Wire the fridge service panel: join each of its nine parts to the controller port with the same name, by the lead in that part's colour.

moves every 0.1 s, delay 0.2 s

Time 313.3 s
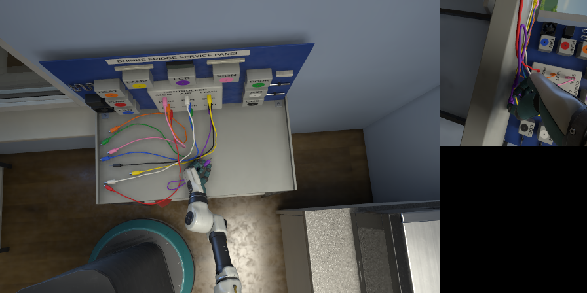C580 R492815292553552567423496564001t514535623i516558625m507544571r490541563l479539557e508748182

R500494495m500500497r500500497l501501498
R500487493499500496500m500500497l501501498
R499482491500499491500t503519493i504480492m500500497r500501497l500500498
R498479487500498485500t502512497i502487496m500500497l500500498
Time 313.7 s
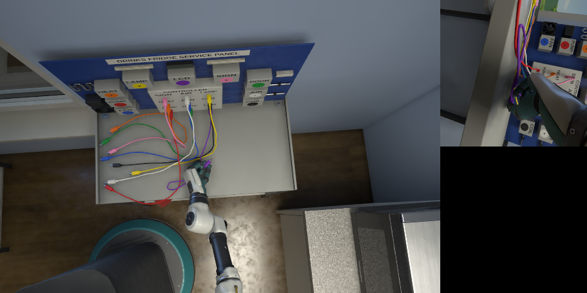C580 R492815291553553566423496564000t514535623i516557625m507544568r490541560l479540555e509747181

R498475484499498481500t502509498i502490497m500500497r500501498l500500498
R497472482497498478500t502511497i502488496m500501498r500501498l500501498
R496471482495499476500t502513496i502487495
R495470483494499475500t502515495i502485494r499501499
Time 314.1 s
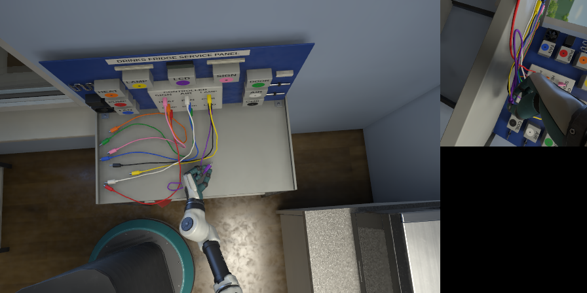C580 R493805285561542567423513562001t514534624i516557625m507544564r490542557l479540552e511742177

R494469485493500474500t502518494i503482493r499501499l500501500
R493466488492499474500t503520493i504480492
R492465492491500475500t503522491i504478490
R492462497490499475500t504524490i503475488
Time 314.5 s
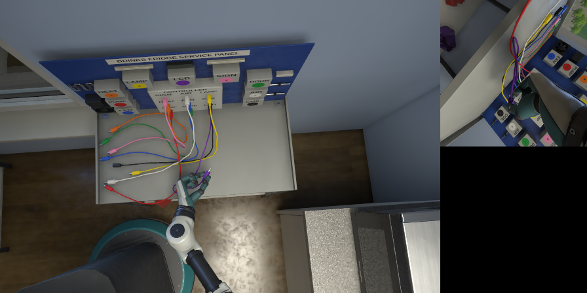C580 R492793278572525565431543559001t514535624i516557625m507545563r490543556l478542551e513739173

R492460503490499476500
R492458511489497476500t509520493i501478490
R491457519488496477500t509519493i502480491
R490454527488494477500t508512496i501488495m500500499
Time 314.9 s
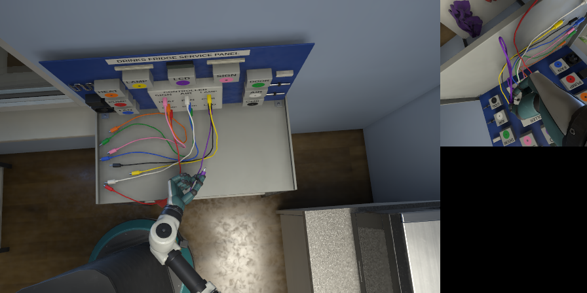C580 R489777277576510564449570550000t511536623i517556625m507545563r490543556l478542551e509745172

R489453534488492478500t505511497i502490497
R489453541487491479500
R489454545487490481500t501511496i502489496
R489455548486489482500t500511497
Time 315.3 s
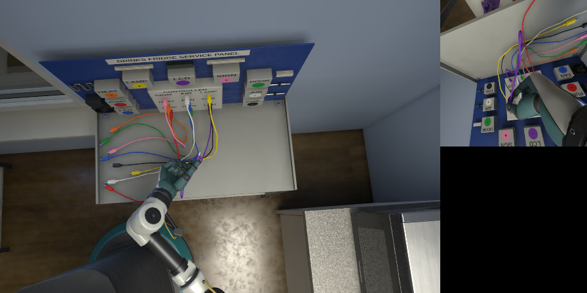C580 R486759289571498570469589533002t517534624i516557626m507545562r490543556l478542551e496760184

R490457550485489482500
R490461549486489483500m500500501
R491467545487490485500
R493475537488492488500t501512496
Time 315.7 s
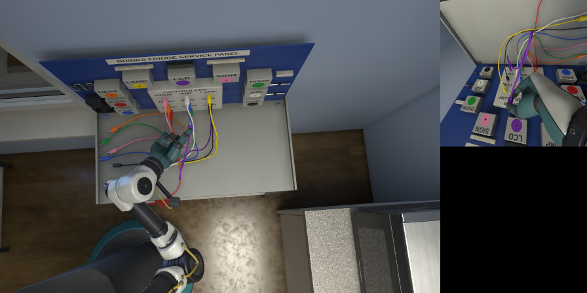C580 R482743308560497580489599512002t516534624i516557625m507545562r490543556l478542551e477768211

R495483529491493491500
R497489521494495493500
R498494513i502488496
R499497507
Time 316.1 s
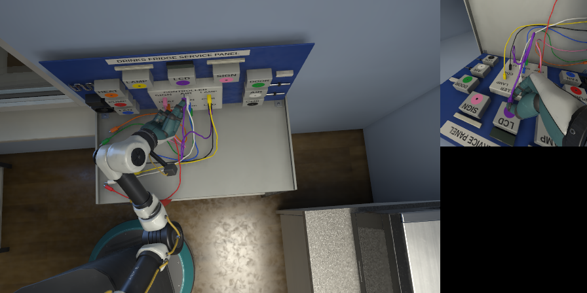C580 R479734323550501586504600496002t516535624i516558625m507545563r490543556l478542551e463764231

R499498504
hold
Rt500510497
R499498499
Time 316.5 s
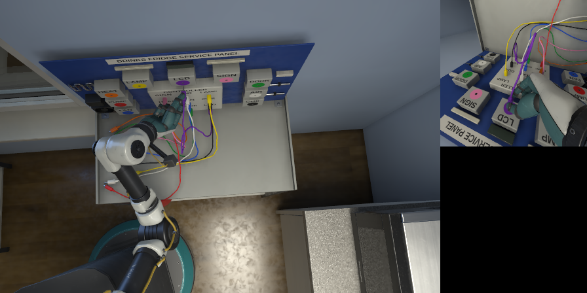C580 R479734327550501587506600495002t516535624i516558626m507545563r490543556l478542551e460762234

hold
hold
hold
hold
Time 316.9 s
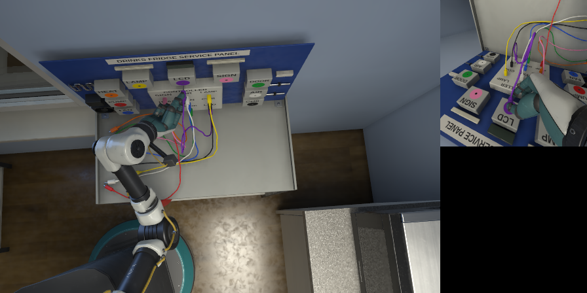C580 R479734327550501587506600495002t515535624i516558626m507545563r490543556l478542551e460762234

R500498498
R500498497
hold
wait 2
R499499502498499500500
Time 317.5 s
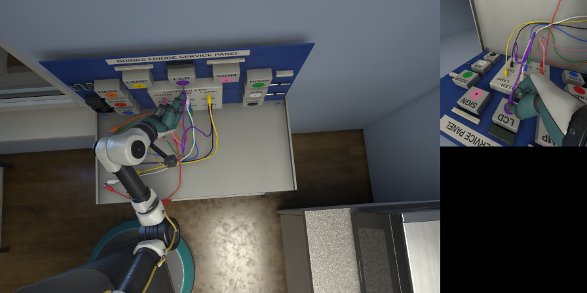C580 R479734326550501587506600495002t515535624i516558626m507545563r490543556l478542551e461762234

R498499505496498500500
R499498506496498500500
R498498506
R499498506
R498498506
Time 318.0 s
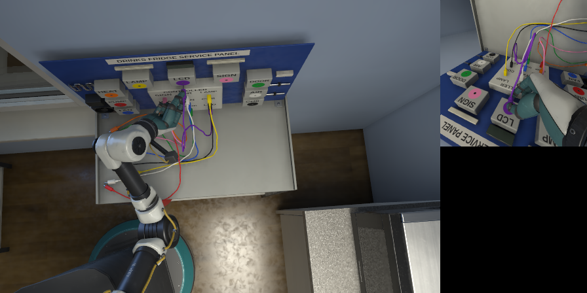C580 R479734328548505588506599491002t515535624i516558626m507545563r490543556l478542551e460761236

hold
Rt501512496i502486495
Rt500514495i502483493
Rt501517494i503481492
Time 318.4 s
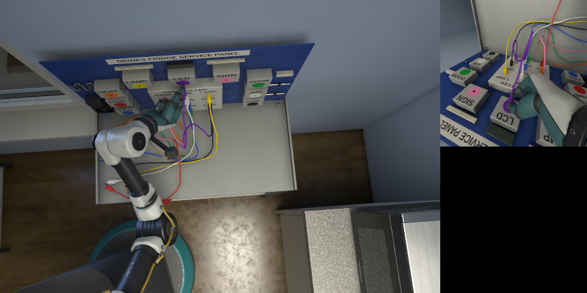C580 R479734330548505588506599491002t515535624i517558626m507545563r490543556l478542551e459760237

Rt501519493i503479491
R499499501t502522492i504477490
Rt502524491i500475488
Rt505524490
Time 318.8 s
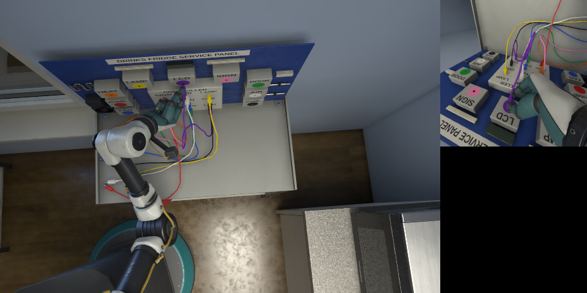C580 R479734330548505588506599491001t515535624i521557626m507545563r490543556l478542551e459760237

Rt508523491
hold
hold
hold
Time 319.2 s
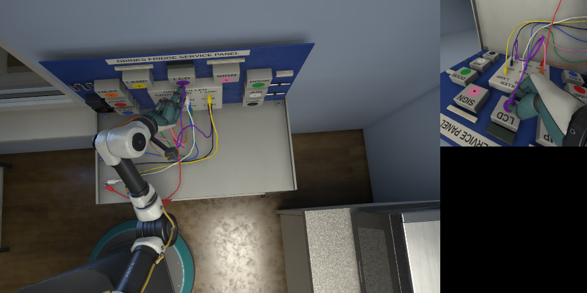C580 R479734330548505588506599491000t511535624i518556625m507545563r490543556l478542551e459760237

hold
Rt507525490i503477489
hold
hold
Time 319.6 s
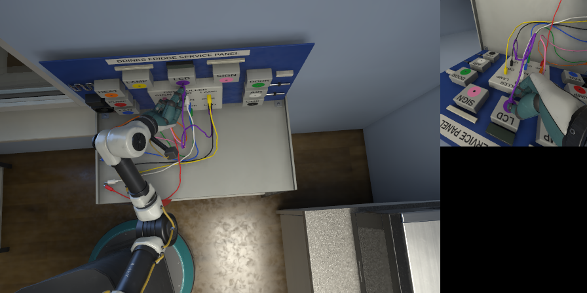C580 R479734330548505588506599491001t513535624i517556625m507545563r490543556l478542551e459760237

hold
R499500502t507529487i504473486
R499500504t508535482i506468481
R499500505t508536482i506467481
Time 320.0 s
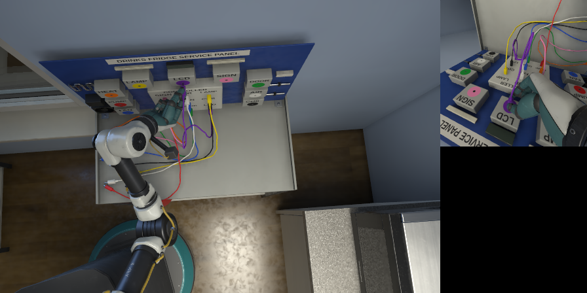C580 R479734330548505588506599491001t514534624i517556625m507545563r490543556l478542551e459760237

R499499506
R499499507
R498499508
hold
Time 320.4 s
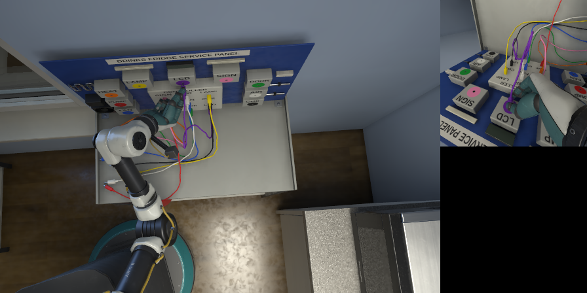C580 R479734330548505588506599491001t517535624i516556625m507545563r490543556l478542551e459760238

hold
Rt503535482
hold
hold
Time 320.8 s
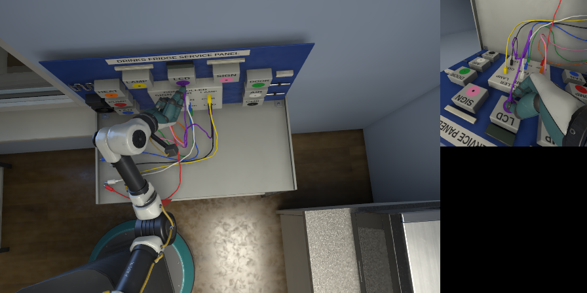C580 R479734331548505588506599491001t518535624i516556625m507545563r490543556l478542551e458760238

R498497505
R497497506
R496497508t501535482i507466480
R496498510
R497498511
R498498512
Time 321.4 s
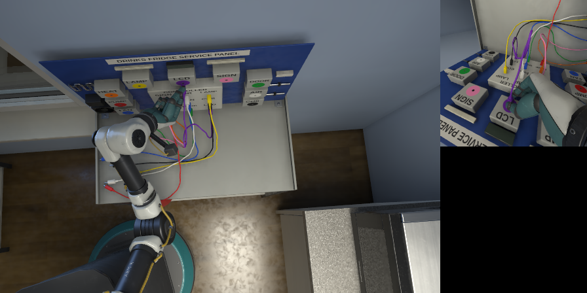C580 R479734332548506588506599490000t518536624i516556625m507545563r490543556l478542551e458759239

R499499511
R500499511
hold
R501499510
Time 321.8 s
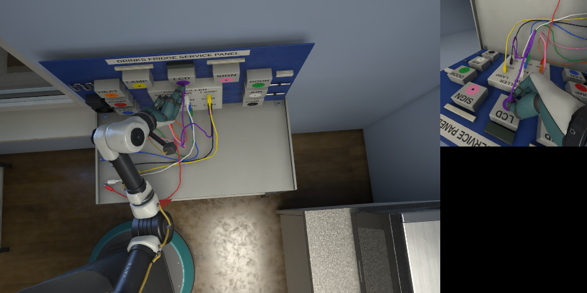C580 R479734332548505587506599491000t519537623i516557626m507545563r490543556l478542551e456759240

R500499505
R498498502
R498498502
hold
